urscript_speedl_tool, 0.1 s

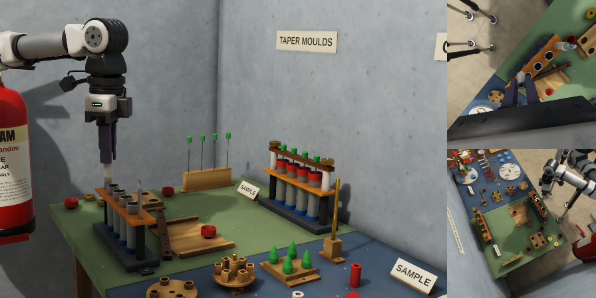R -216 233 922, -1 100 0, 8 0 100, 17. Base. Camera 1237, 1 23 97, 100 -3 0

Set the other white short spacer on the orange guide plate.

speedl(in_tool([-0.127, -0.066, -0.077, -0.01, 0.00, 0.68]), a=5)
rq_move(237)
set_base([0.000, 0.000, 0.00])
